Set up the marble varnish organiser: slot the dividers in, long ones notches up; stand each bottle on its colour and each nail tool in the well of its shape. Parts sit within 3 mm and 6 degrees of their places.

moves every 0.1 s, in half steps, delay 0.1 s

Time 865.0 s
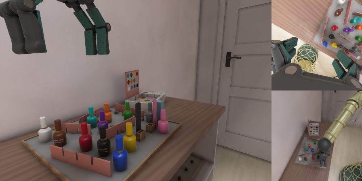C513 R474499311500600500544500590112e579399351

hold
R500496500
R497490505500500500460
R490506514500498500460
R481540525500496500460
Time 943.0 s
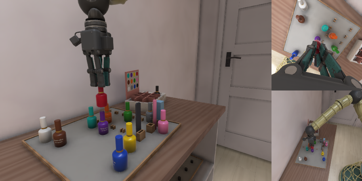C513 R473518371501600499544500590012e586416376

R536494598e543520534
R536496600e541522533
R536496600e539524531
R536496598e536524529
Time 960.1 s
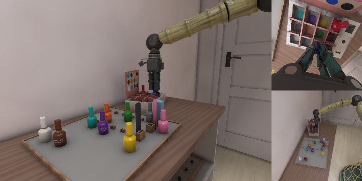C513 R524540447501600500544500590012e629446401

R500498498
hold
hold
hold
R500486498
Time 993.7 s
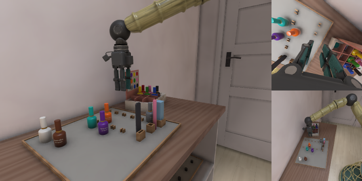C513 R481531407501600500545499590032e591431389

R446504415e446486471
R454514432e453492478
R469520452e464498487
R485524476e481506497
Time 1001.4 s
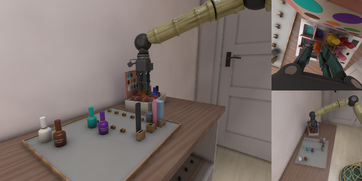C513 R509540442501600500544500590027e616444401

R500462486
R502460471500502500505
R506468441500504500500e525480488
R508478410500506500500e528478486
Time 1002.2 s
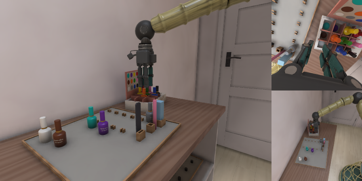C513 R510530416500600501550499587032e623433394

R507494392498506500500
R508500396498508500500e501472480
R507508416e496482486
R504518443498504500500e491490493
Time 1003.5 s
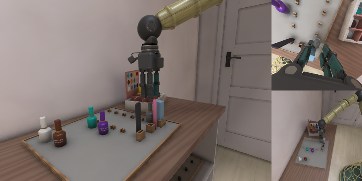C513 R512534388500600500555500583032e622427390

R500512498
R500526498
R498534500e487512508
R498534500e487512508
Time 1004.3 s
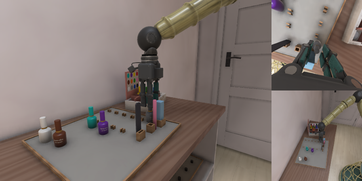C513 R512543388500600500555500583032e619430392

hold
R500498498500500500469
hold
hold
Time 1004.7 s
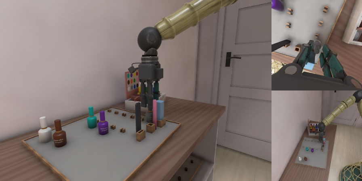C513 R512543388500600500555500583018e619430392

hold
hold
hold
R500486500
R500472500
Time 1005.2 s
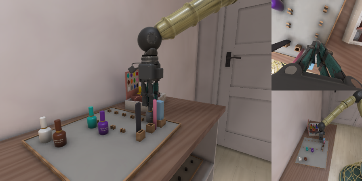C513 R512541388500600500555500583012e619429392

R500454500e515490492
R501446508e519492493
R503450536502498500500e524502501
R507460568500494500500e525514509
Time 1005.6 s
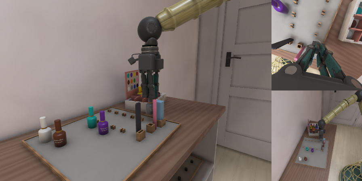C513 R513532392500600500555500584012e624428391

R510472589500492498500e526524515
R512476601500492500500e522528515
R513480605502492500500e518526516
R513480605502492500500e510524515
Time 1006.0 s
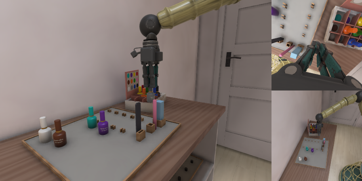C513 R516527412501600499550501587012e629434394

R513482605502492500500e504524516
R512488599502494500500e500522514
R509498580502494500500e495518511
R506510556e493516509
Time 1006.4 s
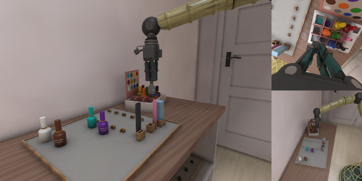C513 R518525433501600499545501589012e630439397

R502516528
R501518508502498500500
R500512500
hold
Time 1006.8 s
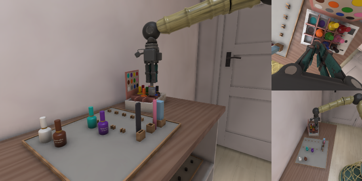C513 R519528437501600500544500590012e629441398

hold
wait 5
R499504496
R499510496
R500520498
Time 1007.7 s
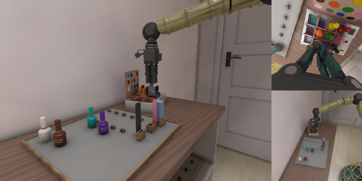C513 R519529437501600500544500590012e629441399

R500528498
R502534498e497514508
R500536498e497516508
R500530500e497514506
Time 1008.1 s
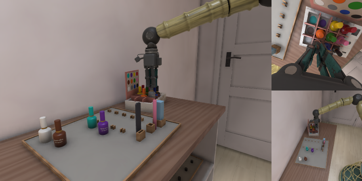C513 R519536437501600500544500590012e628443400

R500520500
R500508498
hold
hold
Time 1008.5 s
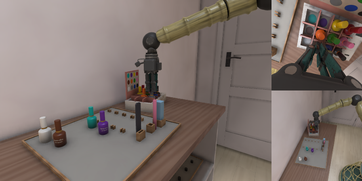C513 R519540437501600500544500590012e627445400

hold
R500500498500500500514
hold
hold
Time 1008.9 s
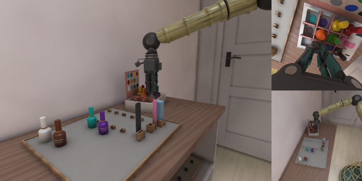C513 R519540437501600500544500590027e627445401

hold
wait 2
R500488500
R500474498
R494464489
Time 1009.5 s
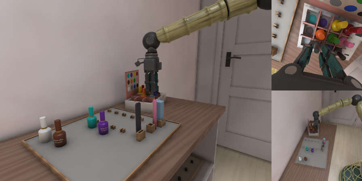C513 R519537437501600500544500590027e628444400

R487462478500500500505
R469470454e480476489
R452482430e464474487
R444492415e453470484
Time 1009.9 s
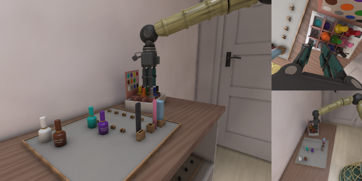C513 R512531428501600500544500590032e623439398

R441496411e449470483
R442498413e445472481
R441498411e443474480
R441498411e442474478
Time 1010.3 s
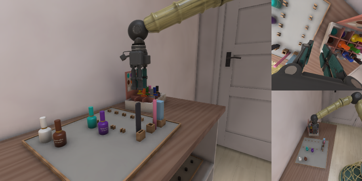C513 R500531409501600500544499590032e611432393

R441498411e440474476
R441498411e438476474
R442500413e438478472
R442498413e435480471
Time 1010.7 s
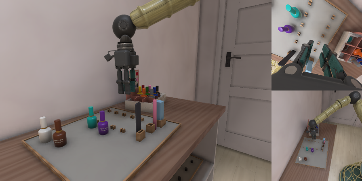C513 R487531391501600500544499590032e597426387

R442498413e435482471
R442500413e435484469
R446506419e437490468
R457514435e448496475
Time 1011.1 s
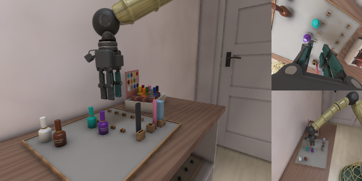C513 R474531372501600500544499590032e582423380

R472520455e459502483
R487522478e477504493
R495520495e490506501
R500512500e497506505
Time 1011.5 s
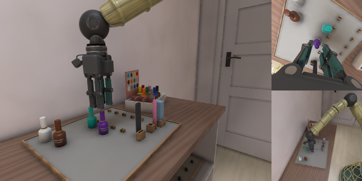C513 R470536366501600500544500590032e576423378

Re500502502
hold
hold
hold
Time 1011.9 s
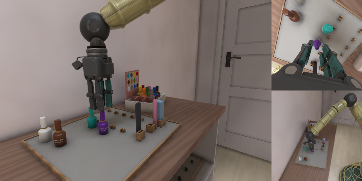C513 R470537366501600500544500590032e576423378

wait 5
R500508500
R500518500
R498524500
R498524500
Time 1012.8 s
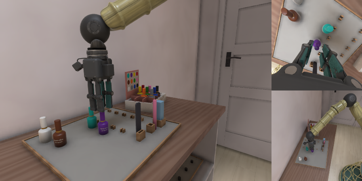C513 R470539367501600500544500590032e575424379

R500522500
R502516500e497508505
Re499506504
hold
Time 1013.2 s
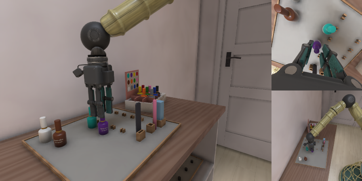C513 R470543367501600500544500590032e574426379

R500500498
R500500498500500500469
hold
hold
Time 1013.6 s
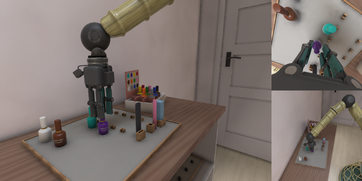C513 R470543367501600500544500590018e574426379

hold
hold
hold
R500486500
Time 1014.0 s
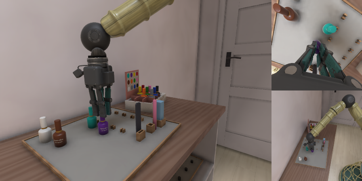C513 R470543367501600500544500590012e574426379

R500472502
R506452517e527490504
R515440538e542492510
R523442565e553498519
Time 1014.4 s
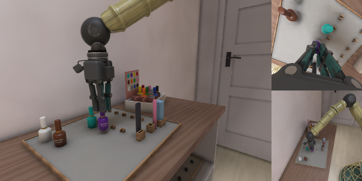C513 R471536369501600500544500590012e579424380

R530454585e554506527
R533468594e552512529
R534474598e548516528
R534478600e546518526
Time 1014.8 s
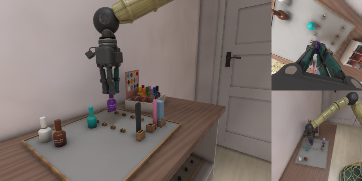C513 R479526390501600499544501590012e591426386

R534478600e544518524
R536476598e540518523
R536476598e535518521
R534478598e531518518
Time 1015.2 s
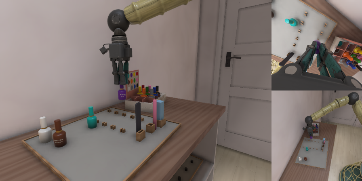C513 R486522409501600499544501590012e600431391

R534478598e527520517
R534480598e523520517
R534484596e518520516
R533498592e512524516
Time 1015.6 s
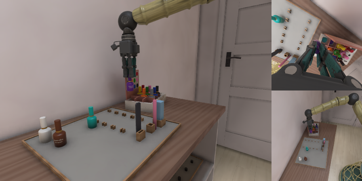C513 R493518431501600499544501590012e606435395

R527516581e506526515
R520536556e502526516
R510548529e498522512
R503542508e497516508
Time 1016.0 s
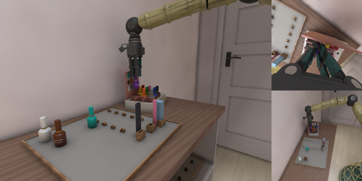C513 R499523446501600499544500590012e606441398

R500526500e499510504
Re500504502
hold
hold
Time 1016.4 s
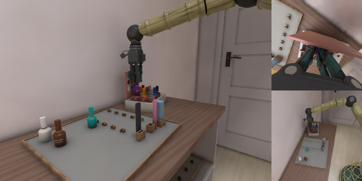C513 R499528447501600500544500590012e606442399

hold
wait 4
R500504498
R498512498
R498522498
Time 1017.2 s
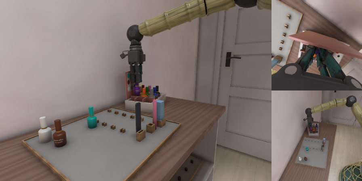C513 R499530447501600500544500590012e606443399

R500528498
R502534498
R502534498
R500528500
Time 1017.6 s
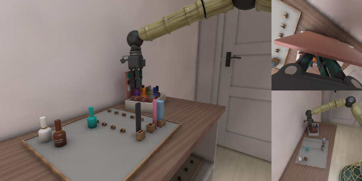C513 R499537447501600499544500590012e605445400

R500518498e499512506
R500508498
hold
hold
